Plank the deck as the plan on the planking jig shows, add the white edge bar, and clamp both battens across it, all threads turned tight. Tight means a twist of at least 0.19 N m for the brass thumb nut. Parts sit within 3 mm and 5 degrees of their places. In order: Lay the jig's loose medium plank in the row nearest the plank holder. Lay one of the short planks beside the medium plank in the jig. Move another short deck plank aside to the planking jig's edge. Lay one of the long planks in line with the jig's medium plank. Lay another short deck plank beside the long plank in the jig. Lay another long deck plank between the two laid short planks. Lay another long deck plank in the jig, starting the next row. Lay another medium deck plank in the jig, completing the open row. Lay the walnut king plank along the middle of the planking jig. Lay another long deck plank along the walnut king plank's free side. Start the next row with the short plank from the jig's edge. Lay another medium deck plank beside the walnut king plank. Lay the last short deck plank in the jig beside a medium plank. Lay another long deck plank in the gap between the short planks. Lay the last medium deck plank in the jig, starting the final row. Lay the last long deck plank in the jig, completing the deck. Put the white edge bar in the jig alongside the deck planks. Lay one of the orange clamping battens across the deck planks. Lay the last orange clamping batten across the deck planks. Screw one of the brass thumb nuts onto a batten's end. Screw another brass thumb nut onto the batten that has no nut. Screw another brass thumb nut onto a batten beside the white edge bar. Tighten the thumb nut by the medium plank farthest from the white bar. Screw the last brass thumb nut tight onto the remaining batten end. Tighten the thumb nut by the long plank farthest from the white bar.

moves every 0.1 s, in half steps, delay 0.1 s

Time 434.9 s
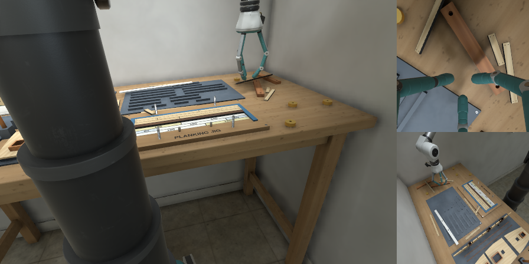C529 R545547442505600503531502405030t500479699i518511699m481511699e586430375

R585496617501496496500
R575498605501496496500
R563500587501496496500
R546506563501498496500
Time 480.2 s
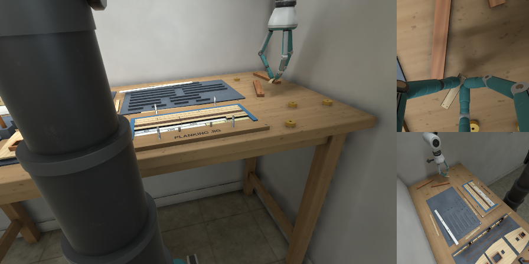C529 R562545424500600500586500449003t500489699i507504698m499504698e596426354

R430480450502512500500
R401490430502518502500
R384494420502522502500
R375496412502528502500
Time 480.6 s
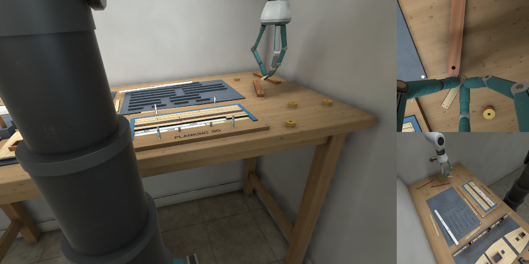C529 R550542416499600501582502442003t500489699i507504698m499504698e596424353

R371498410502530502500
R371498408502534502500
R371498410504536503500
R373498410504538503500
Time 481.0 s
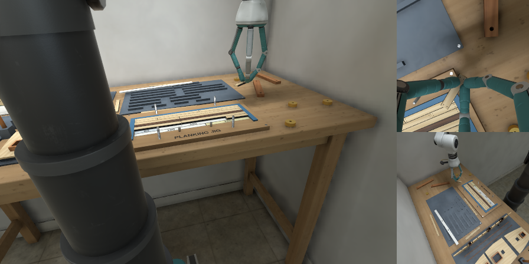C529 R528541400498600503570504428003t500489699i507504698m499504698e594429356

R373498410504538503500
R373498410504538503500e457568547
R371498410504538501500
R371498412504536501500
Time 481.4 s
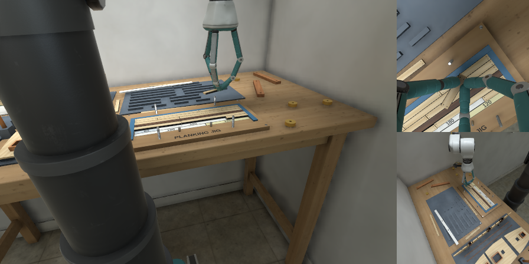C529 R506542385498600506551506415003t500489699i507504698m499504698e587442364

R371496412504534501500
R375496412504532501500
R378500415502530500500
R395516425502524498500
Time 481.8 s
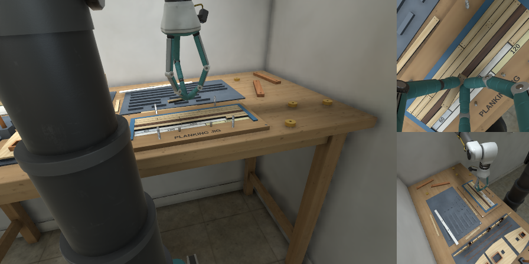C529 R484541370499600509533509406003t500489699i507504698m499504698e569464372

R413532440502518498500
R441542458502512500500
R463540473502508500500
R482526485
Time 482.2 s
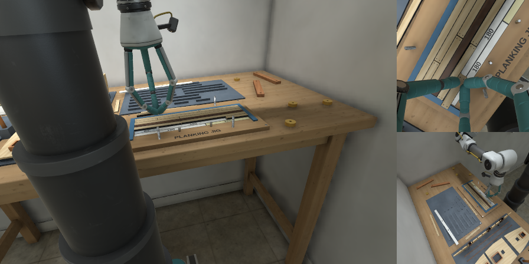C529 R469547360501599510523510403003t500489699i507504698m499504698e555477372

hold
R496502497
R498500498
hold
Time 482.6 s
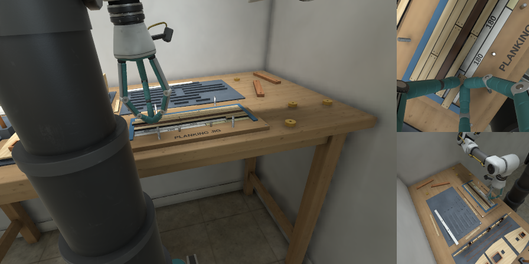C529 R468550359501599511522510403003t500489699i507504698m499504698e554479371

hold
hold
R500498498
R500500500
R500500500
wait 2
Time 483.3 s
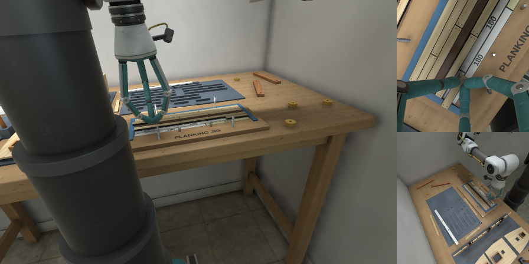C529 R468550359501599510522510403003t500489699i507504698m499504698e554478371

R499500494508500501500
R499506492516500500500
R499514492
R499520496508500501500e505500497
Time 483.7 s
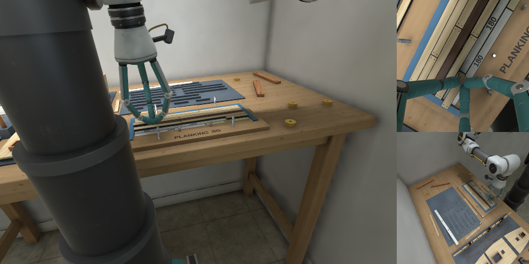C529 R468551359501599517522516404003t500489699i507504698m499504698e554480369

R498522498
R498520500
R496514499500500502500
R494508499499500504500
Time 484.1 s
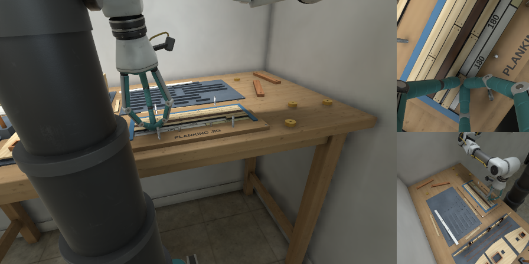C529 R468555359500598517521517404003t500489699i507504698m499504698e554480369

R496504501499500504500
R497500504
hold
hold
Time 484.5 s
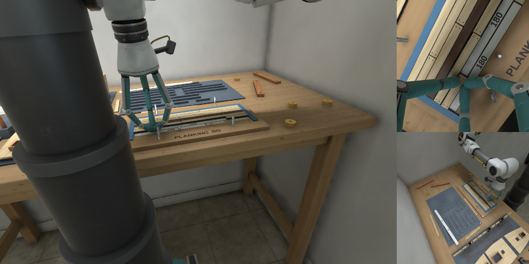C529 R468555360498599517521517404003t500489699i507504698m499504698e555479369

hold
Rt500512496i487493495m513489493
R498498498t500507497i493496497m506493496
R498496498t500498499i503502500m493501499
R498494498t500491501i510506502m485506501
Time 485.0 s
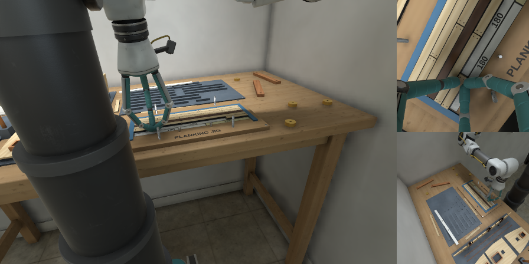C529 R468555360498599517521517404004t500488698i507504697m497504698e555479369

R498478498496500499500t500490502i511506502m484507502
R498462498488500498500
R498450502478500497500t500498500m496502500
R497450508470500496500
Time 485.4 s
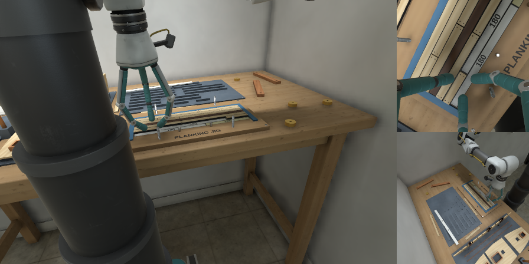C529 R468550359499599511521511403030t500479700i518510699m481511700e555478371

R497464508474500496500
hold
hold
hold
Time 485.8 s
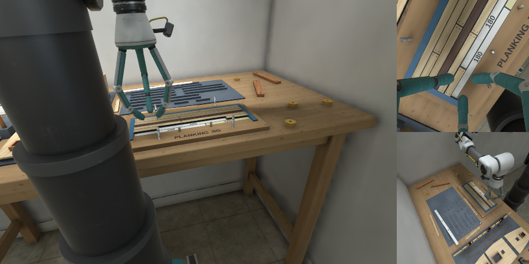C529 R468546360500600500521500402030t500479699i518510699m481511699e555476374

hold
hold
B500507501
B500516501
R495498495 B500519501
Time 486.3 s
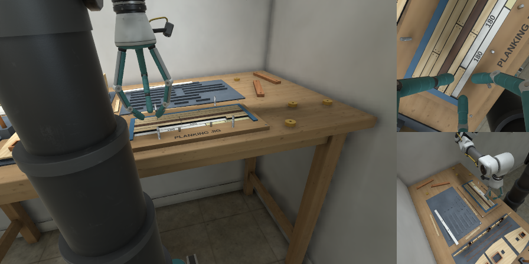C529 R467546360500600500522500402030t500479699i518510699m481511699e551476374

B500512501
hold
hold
hold
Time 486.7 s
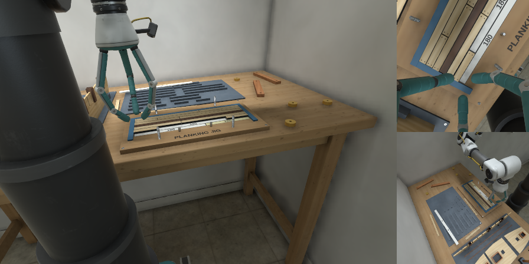C529 R459546358501600500522500402030t500479699i518510699m481511699e548475373

hold
hold
hold
hold
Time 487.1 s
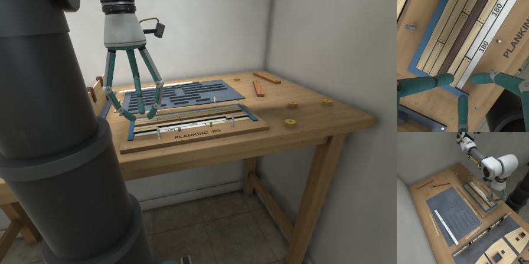C529 R463546359500600500522500402030t500479699i518510699m481511699e549475373

R495484505500498500500t500501500i499499500m501499500 B500500500
R497470522500490500500t500505498i493496498m506496498
R498472558500472498500t500502500i499500500m501499500
R496484592500452498500t500503499i496498499m503498499
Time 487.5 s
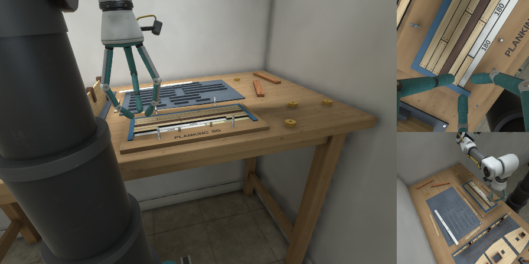C529 R462543361500600500525500403022t500482698i514508698m485509698e549473376

R491494622503428496500t500499501i503502501m498501501
R489496638503410496500t500499501m499501501
R489498638504398499500
R490496632504394499500
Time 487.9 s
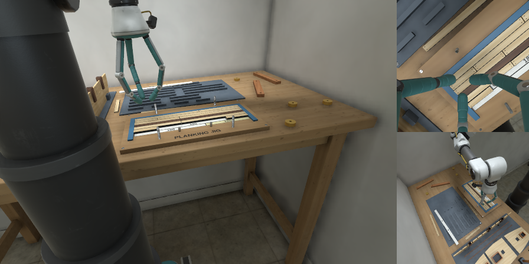C529 R461542382502600501564499424025t500481700i516509699m484509699e547464385

R491498622504392499500
R492496618504392499500
R493498614506390499500
R493496612506390501500
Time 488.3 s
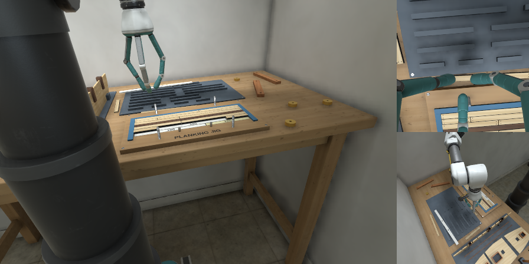C529 R459542405501600504598500479026t500481700i517510699m483510699e545455392

R495498608506392501500
R495496610506392503500
R495498612506392503500
R495498614506392503500
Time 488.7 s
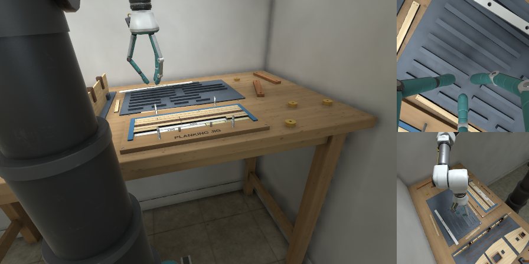C529 R458542425497600506590500543026t500481700i517510699m483510699e543450396

R494498618504392503500
R493498624503390505500
R492496632503392505500
R492502636503394505500
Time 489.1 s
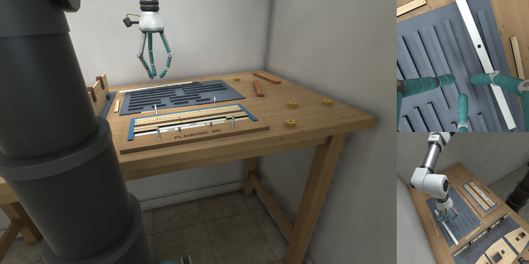C529 R456542447491600504545501589026t500481700i517510699m483510699e536447401

R491520624503408505500
R494542602501426504500
R496550570502448502500
R496546542504466501500
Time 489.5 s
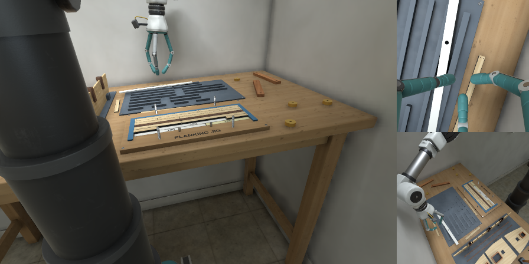C529 R455547468487599498494502600026t500481700i517510699m483510699e519449405

R498528518504482501500
R499512504
hold
R500498498
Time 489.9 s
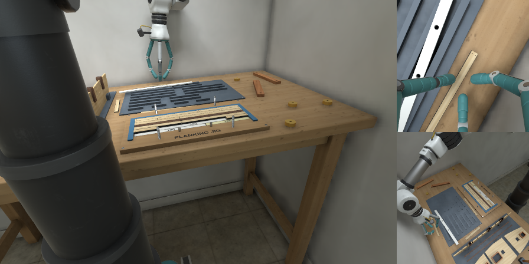C529 R454552472487599497483500598026t500481700i517510699m483510699e514451405

hold
R498498498
R498506498
R498514498500500498500
R498522498
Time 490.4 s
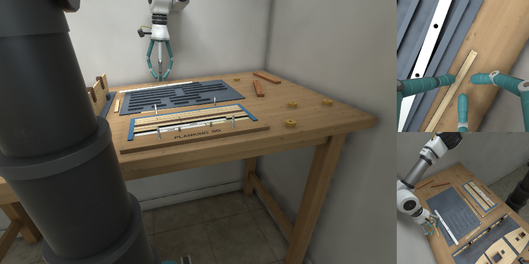C529 R454553472487599498483500599026t500481700i517510699m483510699e514452405

R496524497
R497522495
R497518495
R498512498
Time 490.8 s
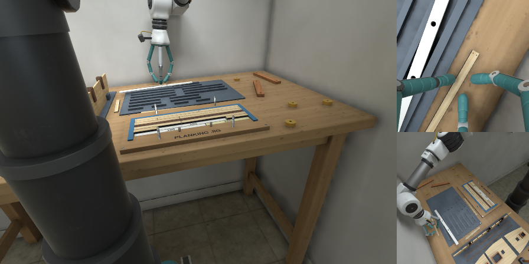C529 R454557472488599498483500598026t500481700i517510699m483510699e511453404

R498508498
hold
hold
hold
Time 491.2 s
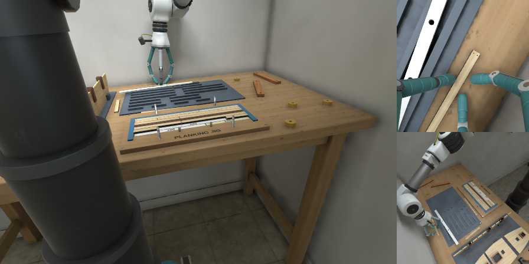C529 R454559472488599498483500599025t500481700i517510699m484509699e510454404

Rt500506500i496498500m503498501
R497500495498500500500
Rt500506500i496498500m504498501
Rt500506500i496497500m504498500
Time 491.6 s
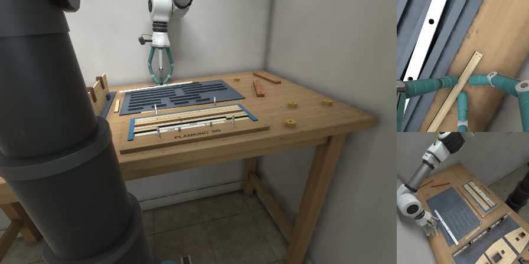C529 R454559472488599497483501599017t500486700i513508699m486508700e509454404

R497500495500500500500t500500499m505497500
Rt500499499i496497500
Ri496496500m505497500
Ri496497500m504497500
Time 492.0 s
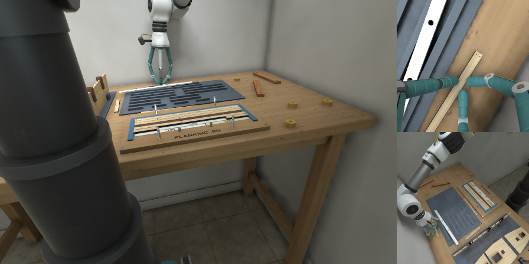C529 R454559472488599497483501599012t500485699i509506700m490506700e509454404

Ri495497500m504497500
Ri495496499m505496499
Rt500501500i495496499
Rt500502499i496497498
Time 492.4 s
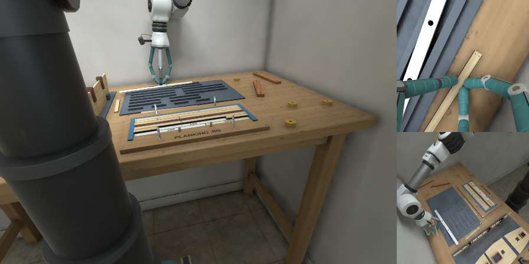C529 R454559472488599497483501599007t500485700i506504700m494504700e509454404

Rt500508497i490493495m508494496
hold
R501496494t500506499i490494496m509494496
R501490496t500507498i489493495m511494495
R503480496t500509498i488492495m512493495
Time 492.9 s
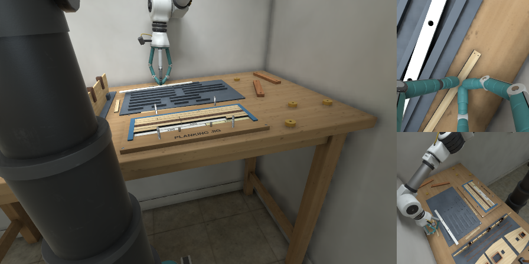C529 R454558472488599497483501599003t500487699i504503699m495503699e510454404

R502470498t500510497i487492494m513493494
R502464498t500511496i485491493m514492493
R503462496t500512495i484490492m516491492
R503468496
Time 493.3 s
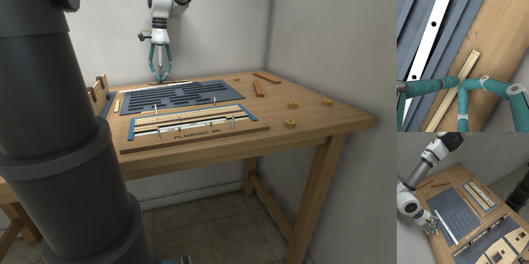C529 R455554472488599497483501599003t500487699i504503699m495503699e513451405

hold
R500490498
hold
hold
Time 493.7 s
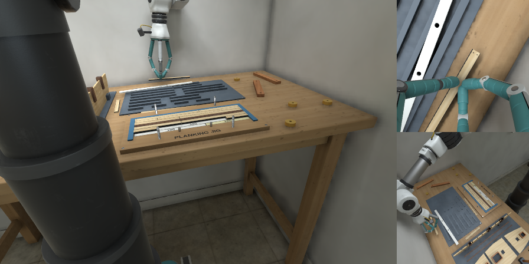C529 R455551472488599497483501599002t500487698i504503699m495503699e514450405

Rt500512496
hold
hold
R497496495
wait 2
